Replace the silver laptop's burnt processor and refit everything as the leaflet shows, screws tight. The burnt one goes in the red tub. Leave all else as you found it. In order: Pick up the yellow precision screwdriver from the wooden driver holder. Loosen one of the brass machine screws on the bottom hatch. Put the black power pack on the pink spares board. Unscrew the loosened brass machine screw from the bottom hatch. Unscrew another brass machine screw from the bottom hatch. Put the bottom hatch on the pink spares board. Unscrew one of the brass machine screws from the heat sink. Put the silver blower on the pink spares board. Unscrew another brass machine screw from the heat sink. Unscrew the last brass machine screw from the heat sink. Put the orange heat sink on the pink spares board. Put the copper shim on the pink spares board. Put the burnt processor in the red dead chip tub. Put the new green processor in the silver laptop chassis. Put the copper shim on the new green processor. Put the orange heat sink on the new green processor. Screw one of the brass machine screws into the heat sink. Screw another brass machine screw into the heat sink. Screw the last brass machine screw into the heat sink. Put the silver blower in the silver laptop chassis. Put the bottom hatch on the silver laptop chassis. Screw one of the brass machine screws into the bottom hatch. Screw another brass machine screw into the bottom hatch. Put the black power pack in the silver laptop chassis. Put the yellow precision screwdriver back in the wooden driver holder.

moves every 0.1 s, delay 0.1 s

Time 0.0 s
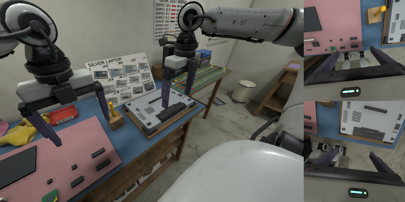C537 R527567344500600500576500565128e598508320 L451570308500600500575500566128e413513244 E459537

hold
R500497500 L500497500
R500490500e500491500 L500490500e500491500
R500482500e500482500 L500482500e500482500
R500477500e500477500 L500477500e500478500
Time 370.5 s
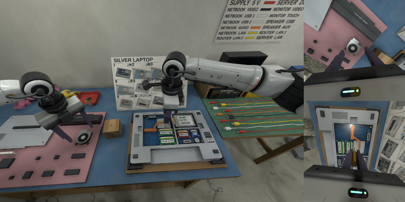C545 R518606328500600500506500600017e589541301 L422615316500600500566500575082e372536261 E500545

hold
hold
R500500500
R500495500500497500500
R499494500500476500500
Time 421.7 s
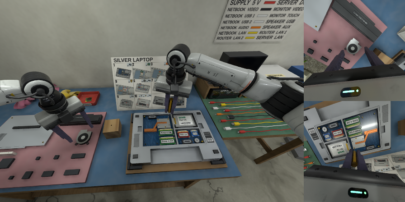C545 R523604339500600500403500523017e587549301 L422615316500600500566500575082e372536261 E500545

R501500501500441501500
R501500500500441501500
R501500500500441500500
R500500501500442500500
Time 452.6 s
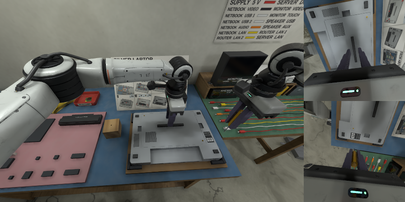C545 R580596315500600500487500599017e632542262 L521609328500600500495500600043e451535305 E500545

R472500509500446499500 L442500505e447494499
R468499510500445499500 L440500505e447495495
R465500511501444500500 L441501504
R463500512501444501500 L441501504
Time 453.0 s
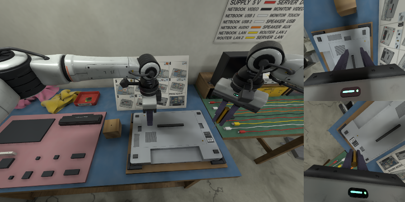C545 R568596319501600500419501559017e626543272 L496608330500600501494499600046e429532304 E500545

R462500512500444501500e476499528 L440500505
R461500512500444500500 L440500505
R461500512501445500500 L441500505
R461500512500445501500 L441500505
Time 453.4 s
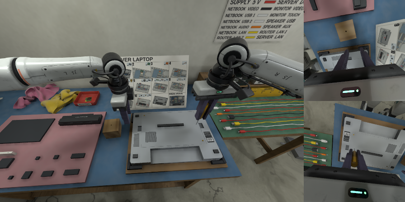C545 R551596324501600500402501478017e615543284 L470608332501600500494500600046e407532297 E500545

R461500512500444501500 L441500505
R460500513501444500500 L440500505
R460499513501444500500 L440500505e471498474
R461499512500444500500 L441500505
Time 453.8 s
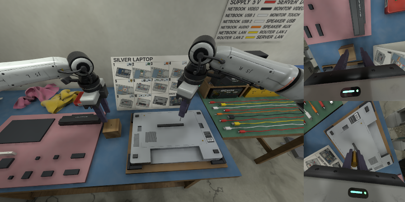C545 R533596330501600500451500413017e601543295 L444608334501600500495500600046e390533285 E500545

R461500512500444501500 L442500505
R461501512500444501500 L443501505
R462500512501444500500 L448500505
R462499512501444500500 L456501504
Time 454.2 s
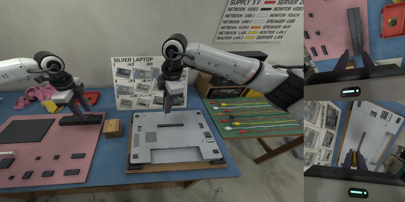C545 R516596335500600499533499406017e585541302 L419609336501600500494500600046e380533274 E500545

R463499512500444501500 L471506502
R465500511500444501500 L485511501
R470500510501444500500 L494508501
R475501508501444500500
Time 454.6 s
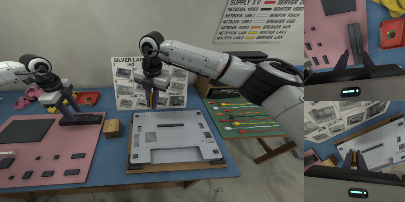C545 R502596339500600499588500453017e568539305 L408611337500600500495500600046e377535269 E500545

R480503506501444501500
R485504505501444501500 L501500500
R491507503500444500500
R496509502500448500500
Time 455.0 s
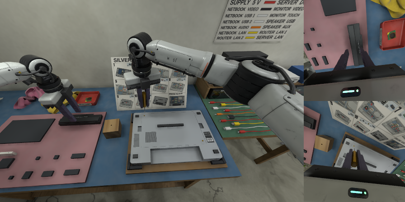C545 R493598342500600500589500545017e558538305 L408612337500600500494500600046e377535269 E500545

R498506501500467500500
R500502500
R500500499501498500500
hold
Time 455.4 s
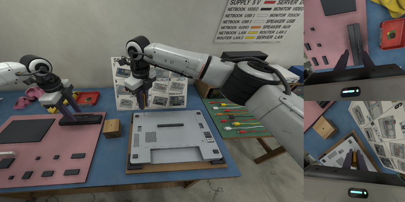C545 R492600343500600500565500576017e557538305 L408612337500600500494500600046e377535270 E500545

hold
R500500500499500500500
hold
hold
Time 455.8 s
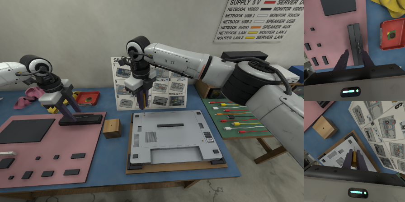C545 R492600343500600500565500576017e557538305 L408612337500600500494500600046e377535270 E500545

R500504501
R500508501
R500508501
R499505501
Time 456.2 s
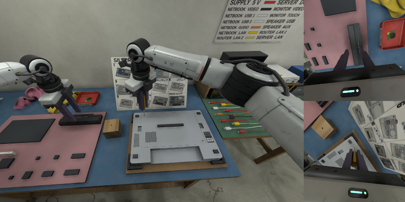C545 R492602343500600500565500576017e557539305 L408612337500600500494500600046e377535270 E500545

R499503500
R500503500500504500500
R501504500500525500500
R501504500500547500500
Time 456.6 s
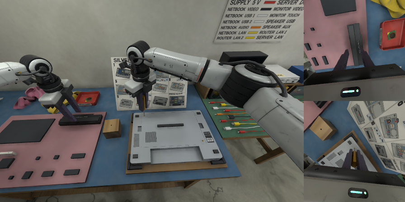C545 R492603343500600500570500571017e557540305 L408612337500600500494500600046e377535270 E500545

R501504500500557500500
R501504500500559500500
R501504500499560500500
R501504500499560500500e500508499
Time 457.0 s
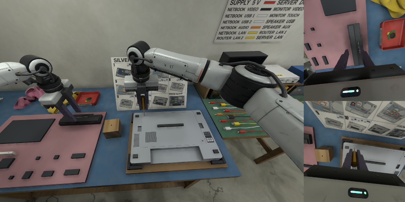C545 R492603343500600501600500495017e557541305 L408612337500600500494500600046e377535270 E500545

R500504499500559500500
R500504499500559500500
R500504499500560501500
R500504499500560501500
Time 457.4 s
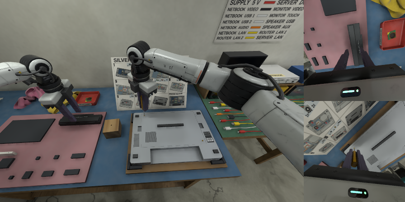C545 R492603343501600500559500419017e556542305 L408612337500600500494500600046e377535270 E500545

R500504499500559501500
R500504499500559500500
R499504499500560500500
R499504499500560501500
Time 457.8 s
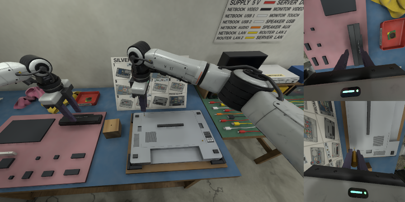C545 R492603343501600500474501403017e557543305 L408612337500600500494500600046e377535270 E500545

R499504499500560501500
R499504500500560501500e500509499
R499504500500559500500
R499504500500559500500
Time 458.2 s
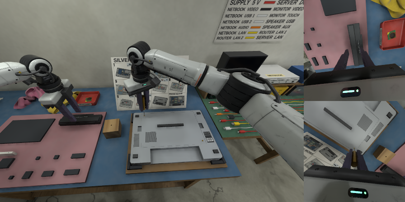C545 R492603343500600500408500460017e556545305 L408612337500600500494500600046e377535270 E500545

R499504500500560501500
R499504500500560501500
R499504501500560500500
R499504501500560500500
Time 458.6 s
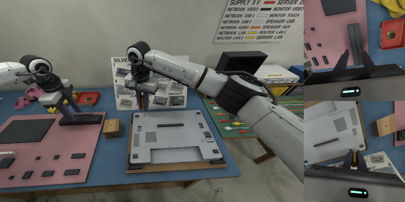C545 R492603342500600500407500536017e556547305 L408612337500600500494500600046e377535270 E500545

R500504501500559500500
R500504501500559500500e498510498
R500504501500560500500
R500504501500556500500
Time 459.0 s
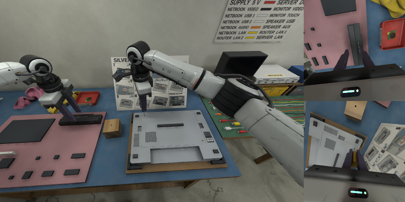C545 R492603343500600500481500598017e555549304 L408612337500600500494500600046e377535270 E500545

R500504500500535500500
hold
R500504500500502500500
hold
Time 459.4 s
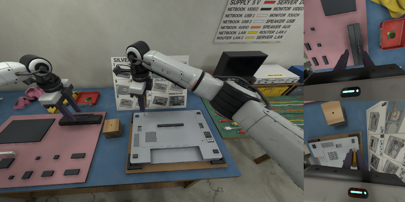C545 R492603343500600500522499597017e554550304 L408611337500600500494500600046e377535270 E500545

hold
hold
R500499500
R500495500500496500500
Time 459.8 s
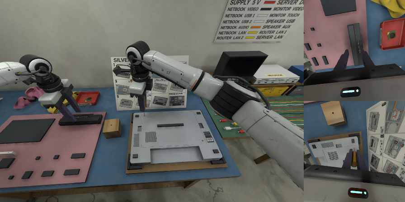C545 R492603343501600500523499597017e554550304 L408611337500600500494500600046e377535270 E500545

R500494500500476500500
R500497499499453500500
R501500499499443500500
R501500500500442500500
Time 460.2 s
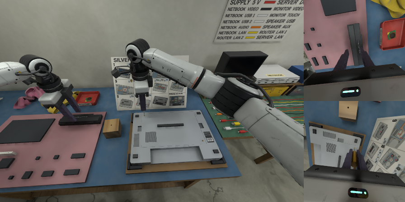C545 R492602343500600500475500597017e554548304 L408611337500600500494500600046e377535270 E500545

R500500500500442501500
R500499499500442501500
R501500499500442500500
R501500500500441500500
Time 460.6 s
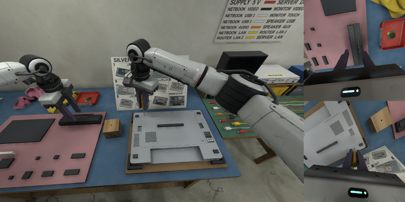C545 R492602342500600500410500543017e556546305 L408611337500600500494500600046e377535270 E500545

R500500501500441500500
R501500501500442500500
R501500500500442500500
R501500500500441500500
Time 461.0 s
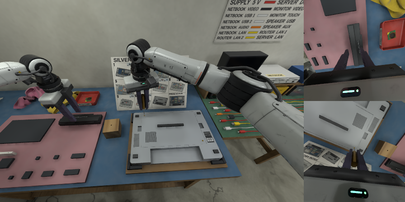C545 R492602342500600500410500457017e556544305 L408611337500600500494500600046e377535270 E500545

R500500501500441500500e499501500
R500500500499441500500
R500500500500441500500
R500499501500442500500
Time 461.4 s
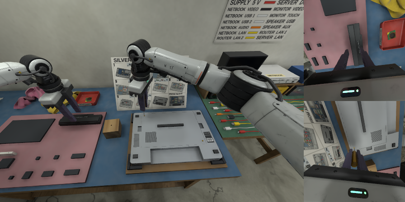C545 R492602342500600500477500403017e557544305 L408612337500600500494500600046e377535270 E500545

R500500501500442500500
R499500500499441500500
R500500501500441500500
R500500501500441500500
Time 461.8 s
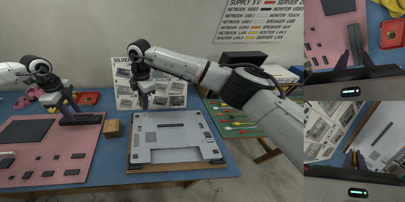C545 R492602343500600500561500420017e557542305 L408612337500600500494500600046e377535270 E500545

R500500500500441500500
R499500500500442500500
R499500500500442500500
R499500500500441499500
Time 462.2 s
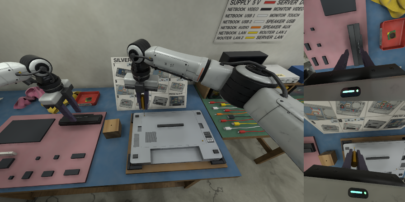C545 R492602343500600500600500496017e557541305 L408612337500600500494500600046e377535270 E500545

R499501500500441499500
R499502500500445500500
R500503500500466500500
R501504500500492500500
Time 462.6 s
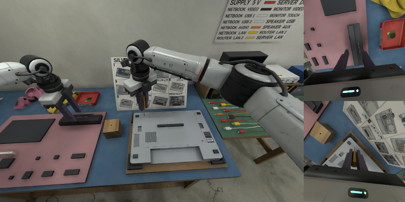C545 R492603343500600500575500566017e556540305 L408612337500600500494500600046e377535270 E500545

R500505500500523500500
R501505500500547500500
R501505500500557500500e499509500
R501505500500559500500e501510499
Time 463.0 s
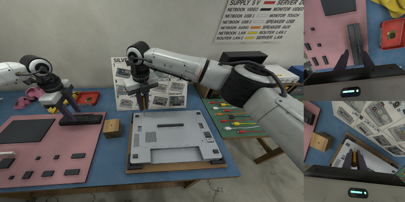C545 R492604343500600501594499535017e556540305 L408612338500600500494500600046e377535270 E500545

R501505500500560500500e502506499
R501505500500560501500
R501505500500559501500
R500505499500559500500
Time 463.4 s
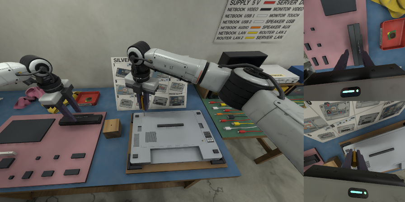C545 R492604343500600501591500459017e557542305 L408612337500600500494500600046e377535270 E500545

R500505499500560500500
R500505499500560501500
R500505499500559501500
R500505499500559501500
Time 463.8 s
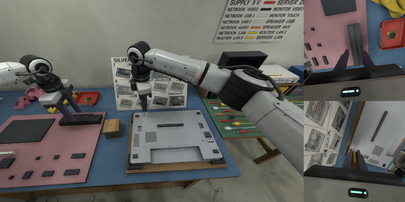C545 R492604343500600501516501401017e557543305 L408612337500600500494500600046e377535270 E500545

R499505499500560500500
R499505500500560500500
R499505500500560501500e500509499
R499505500500559501500e500510499
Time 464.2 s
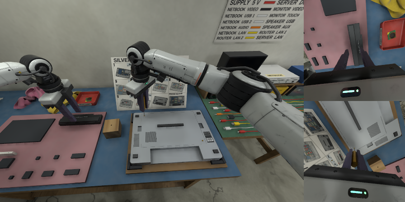C545 R492604343501600500433501426017e556544305 L408612338500600500494500600046e377535270 E500545

R499505500500559501500e500509499
R499505500500560500500
R499505500500560500500
R499505500500560500500
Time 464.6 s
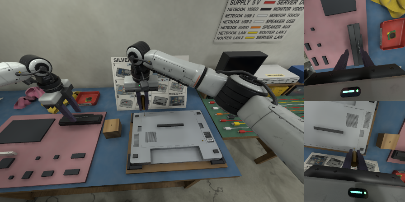C545 R492603343501600500400501505017e556547305 L408611337500600500494500600046e377535270 E500545

R499505501500560500500
R500504501500559500500
R500504501501559500500
R500504501501560500500
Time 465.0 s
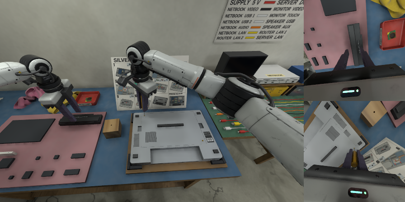C545 R492603343500600500440500580017e555548304 L408612337500600500494500600046e377535270 E500545

R500504501500560500500e496510498
R500504501500556500500
R500504500500535500500
hold
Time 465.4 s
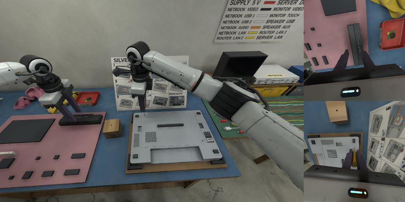C545 R492604343501600500518499598017e554551304 L408612337500600500494500600046e377535270 E500545

hold
hold
R500499500500501500500
R500495500500497500500
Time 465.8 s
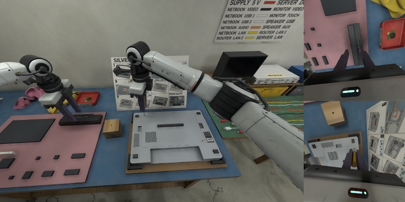C545 R492604343500600500522499597017e554552304 L408612337500600500494500600046e377535270 E500545

R500494500499476500500
R501497499499453500500
R500500499500443500500
R500500500500442500500
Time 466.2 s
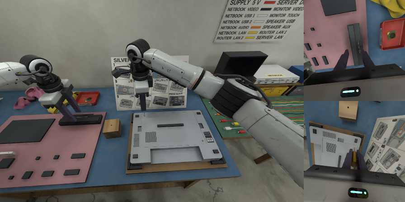C545 R492602343500600500476500597017e554549304 L408612337500600500494500600046e377535270 E500545

R500499500500442500500
R501500500500442501500
R500500499500442501500
R501500499500441500500
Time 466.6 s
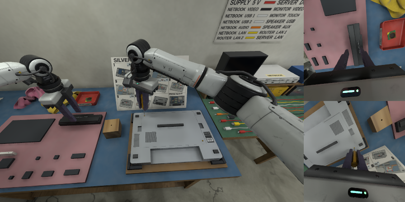C545 R492602342500600500410500543017e556547304 L408612337500600500494500600046e377535270 E500545

R501500500500441500500
R501500501500442500500
R501500501500442500500e501500500
R500500500500441500500
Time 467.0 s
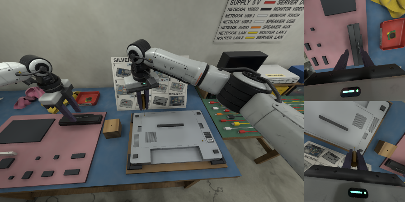C545 R492602342500600500410500457017e557545305 L408612337500600500494500600046e377535270 E500545

R500500500500441500500
R501500501500442500500
R500500501500442500500
R500500501500441500500
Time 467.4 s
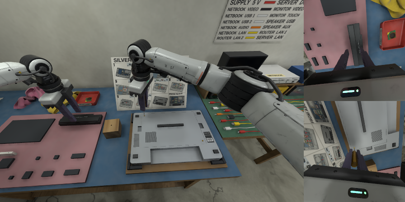C545 R492602343500600500476500403017e557544305 L408612337500600500494500600046e377535270 E500545

R500500500500441499500
R500500500499442500500
R499499500499442500500
R499500501500441500500
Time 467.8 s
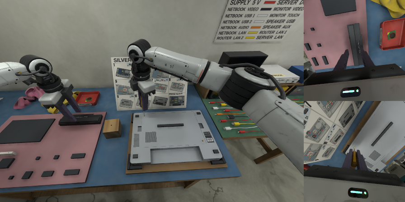C545 R492602343500600500560500420017e557542305 L408612337500600500494500600046e377535270 E500545

R499500500500441500500
R500500500500441500500
R500500500500441500500
R500500500500442500500
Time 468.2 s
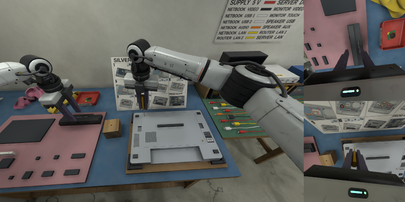C545 R492602343500600500600500496017e557541305 L408612337500600500494500600046e377535270 E500545

R499501500500442500500
R499502500500445500500
R499503500500466500500
R500505500500492500500
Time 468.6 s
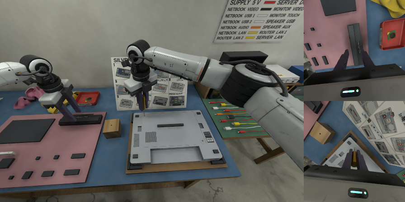C545 R492603343500600500571500570017e557540305 L408612337500600500494500600046e377535270 E500545

R501505500500523500500e500507500
R501505500500547500500
R501505500500557500500
R501505500500559500500
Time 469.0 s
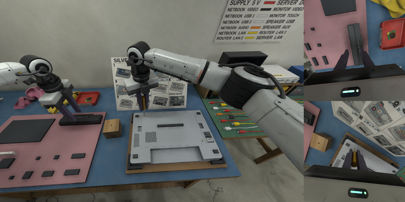C545 R492604343500600500594500535017e557542305 L408612337500600500494500600046e377535270 E500545

R501505500500559500500
R501505500500559500500
R501505499500560500500
R501505499500560501500
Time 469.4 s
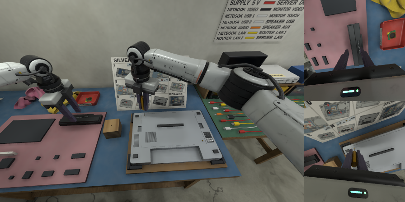C545 R492604343501600501586500450017e556542305 L408612337500600500494500600046e377535270 E500545

R500505499500560501500
R500505499499560501500e499508500
R500505499499559500500e499509499
R500505499500559500500e500508499
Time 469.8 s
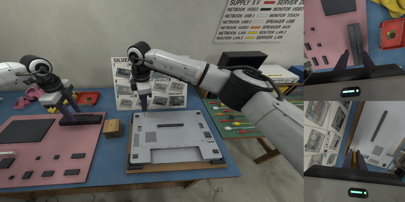C545 R492604343500600500515500401017e557543305 L408612337500600500494500600046e377535270 E500545

R499505499500560500500
R499505499500560501500
R499505500500559501500
R499505500500559501500
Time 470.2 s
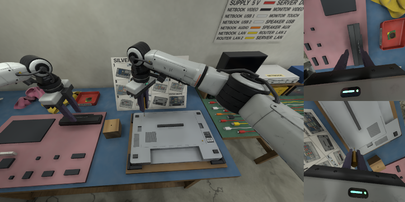C545 R492604343500600500433501426017e556545305 L408612337500600500494500600046e377535270 E500545

R499505500500560500500
R499505500500560500500
R499505500500560500500
R499505500501560500500e498509499
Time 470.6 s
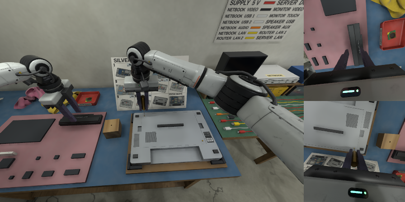C545 R492604343500600500400500505017e556547305 L408612337500600500494500600046e377535270 E500545

R499505501501559500500e499510498
R500505501500559501500e498510499
R500505501500560501500e498509499
R500505501500560500500e498509498
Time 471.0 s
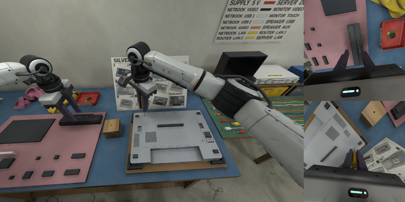C545 R492604343500600500441500580017e555550304 L408612338500600500494500600046e377535270 E500545

R500505501500560500500
R500505501500556500500
R500505501500535500500
hold
